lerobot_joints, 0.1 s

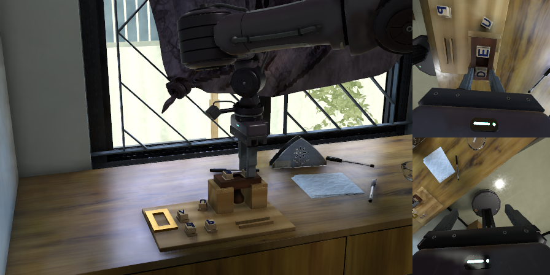R joints 131 2 -103 84 -84 41 169, 441 52 388, 0 0 -100, 0 -100 0, 110. L joints 26 80 -34 91 -83 -9 36, 398 498 100, 0 0 -100, 85 52 0, 36. Torso joints 812. Base. Camera -669 329 491, 93 23 -28, 24 -97 -1
{"right_j1.pos": 130.6, "right_j2.pos": 1.6, "right_j3.pos": -103.1, "right_j4.pos": 83.7, "right_j5.pos": -83.7, "right_j6.pos": 41.5, "right_j7.pos": 169.4, "right_grip.pos": 100, "left_j1.pos": 25.9, "left_j2.pos": 80.2, "left_j3.pos": -33.6, "left_j4.pos": 90.9, "left_j5.pos": -82.7, "left_j6.pos": -9.0, "left_j7.pos": 36.5, "left_grip.pos": 32, "t1.pos": 811.7, "forward.pos": 0.0, "left.pos": 0.0, "turn_left.pos": 0.0}

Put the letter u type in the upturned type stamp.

{"right_j1.pos": 130.6, "right_j2.pos": 1.6, "right_j3.pos": -103.0, "right_j4.pos": 83.7, "right_j5.pos": -83.7, "right_j6.pos": 41.5, "right_j7.pos": 169.5, "right_grip.pos": 100, "left_j1.pos": 25.8, "left_j2.pos": 81.0, "left_j3.pos": -33.4, "left_j4.pos": 90.9, "left_j5.pos": -82.8, "left_j6.pos": -8.2, "left_j7.pos": 35.6, "left_grip.pos": 32, "t1.pos": 811.8, "forward.pos": -0.2, "left.pos": 0.0, "turn_left.pos": 0.0}
